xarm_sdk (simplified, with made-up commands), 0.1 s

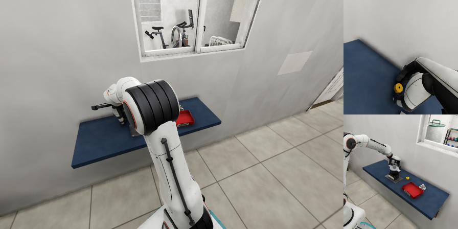R 732 -55 26, 0 -1 -100, 96 -29 1, 43, tips 21 34 176, 34 99 178, 8 99 178, -14 59 85, -30 56 77. Base. Camera 8 103 613, 60 -48 -64, -63 -78 0
arm.set_servo_cartesian([731.5, -55.4, 26.1, 179.6, 0.7, 73.2])
arm.set_gripper_position(269)
arm.move_thumb(21.0, 34.4, 176.1)
arm.move_index(34.1, 99.0, 178.1)
arm.move_middle(8.4, 98.7, 177.6)
arm.move_ring(-14.1, 58.6, 84.7)
arm.move_little(-30.4, 56.1, 77.1)
base.move(0.0, 0.0, 0.0)

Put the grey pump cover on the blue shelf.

arm.set_servo_cartesian([731.1, -55.4, 33.6, 179.6, 0.7, 73.2])
arm.set_gripper_position(300)
arm.move_thumb(21.0, 31.5, 176.6)
arm.move_index(34.1, 101.6, 178.1)
arm.move_middle(8.9, 101.5, 178.1)
arm.move_ring(-14.2, 57.5, 91.3)
arm.move_little(-30.6, 55.6, 80.1)
base.move(-0.1, -0.1, 0.0)
